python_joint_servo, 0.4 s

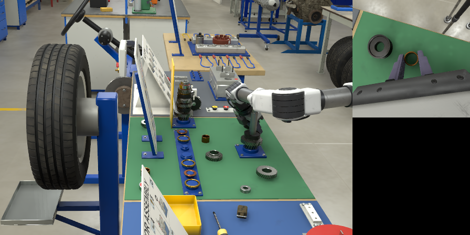R joints -19 88 104 101 59 65 78, 561 -325 27, -49 -30 -82, -52 85 0, 30. Torso joints 685. Base. Camera 1024 1284 748, -8 -92 -38, -100 7 4
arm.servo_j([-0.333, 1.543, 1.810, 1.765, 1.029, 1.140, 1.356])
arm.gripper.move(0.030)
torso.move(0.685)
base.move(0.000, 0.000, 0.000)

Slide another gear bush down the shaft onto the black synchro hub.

arm.servo_j([-0.422, 1.668, 1.691, 1.845, 0.914, 1.190, 1.268])
arm.gripper.move(0.000)
torso.move(0.682)
